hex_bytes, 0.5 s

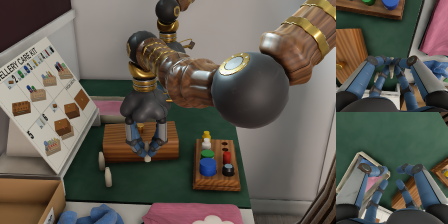R -3 518 1254, 0 100 0, -14 0 -99, 43, tips 0 -31 179, 30 0 179, 0 31 179, -31 0 179. L -61 532 861, 0 100 0, 74 0 -67, 12, tips 0 15 178, 16 0 178, 0 -17 179, -15 0 179. Base. Camera 652, 0 44 90, 100 1 0

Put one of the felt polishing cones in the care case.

800800800800800800C7F800800800800800800800800800800800800C4492D7A97EF7FA863FF7800800800800800800800800800800800800800800800
